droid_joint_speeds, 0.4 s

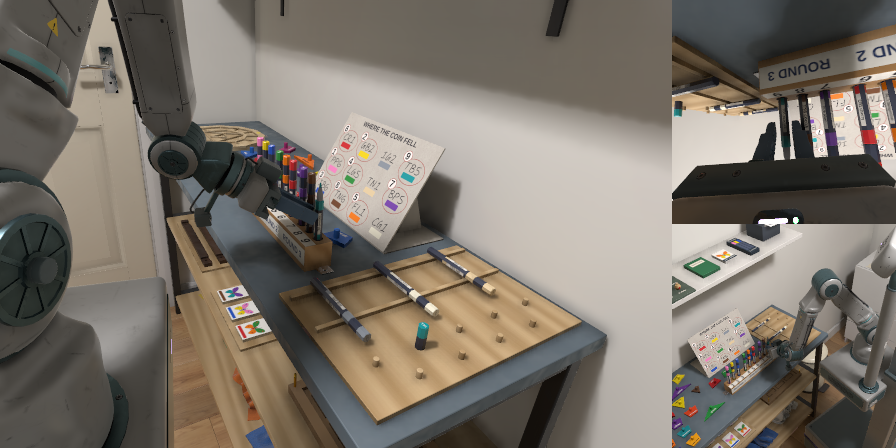R joints -67 35 2 129 -98 58 162, 392 341 98, 86 -6 -50, 7 100 0, 21. Torso joints 518. Base. Camera 202 -280 391, 33 84 -43, 94 -33 7

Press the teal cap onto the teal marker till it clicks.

[-0.07, -0.13, 0.06, 0.05, 0.16, 0.06, -0.10, 0.81, 0.000, 0.000, 0.000, 0.000]
